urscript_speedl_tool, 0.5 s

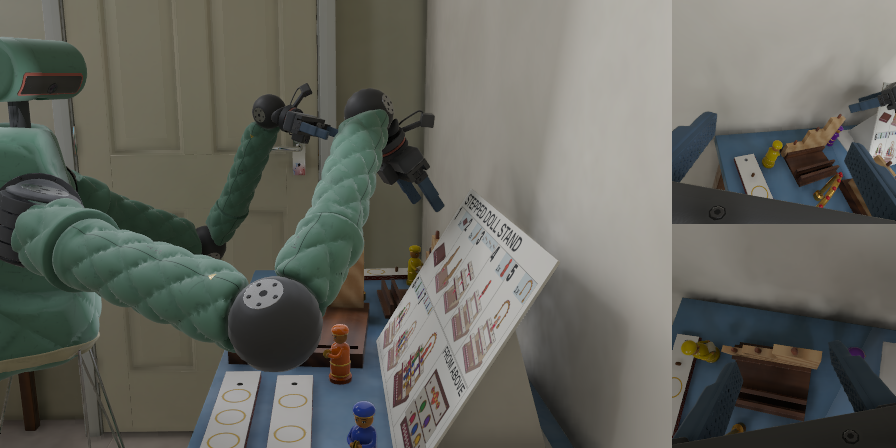R 170 235 1237, 54 81 24, 40 1 -92, 75. L -1 144 1602, 82 26 -51, -48 -15 -86, 110. Camera 468, 0 22 98, 100 1 0

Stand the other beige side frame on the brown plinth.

speedl(in_tool([-0.047, 0.006, 0.091, -0.35, -0.05, 0.49]), a=5) # right
rq_move(82) # right
speedl(in_tool([0.000, 0.000, 0.000, 0.00, 0.00, 0.00]), a=5) # left
rq_move(0) # left
